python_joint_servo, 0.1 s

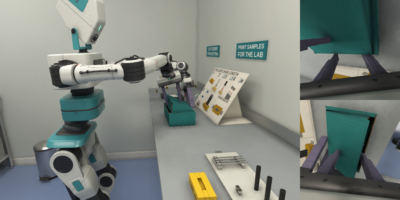R joints 92 17 -85 82 -93 77 153, 549 14 110, 20 26 -94, -98 -1 -21, 67. L joints 88 11 -90 41 108 -70 26, 657 37 62, 12 -42 -90, 4 91 -42, 75. Torso joints 369. Base. Camera 402 -1039 389, 1 97 -24, 100 -2 -4
right.servo_j([1.604, 0.302, -1.490, 1.432, -1.628, 1.340, 2.665])
right.gripper.move(0.067)
left.servo_j([1.535, 0.191, -1.567, 0.721, 1.880, -1.223, 0.457])
left.gripper.move(0.075)
torso.move(0.369)
base.move(0.000, 0.000, 0.000)

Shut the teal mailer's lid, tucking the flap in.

right.servo_j([1.591, 0.308, -1.492, 1.435, -1.626, 1.332, 2.664])
right.gripper.move(0.066)
left.servo_j([1.535, 0.189, -1.567, 0.716, 1.880, -1.224, 0.455])
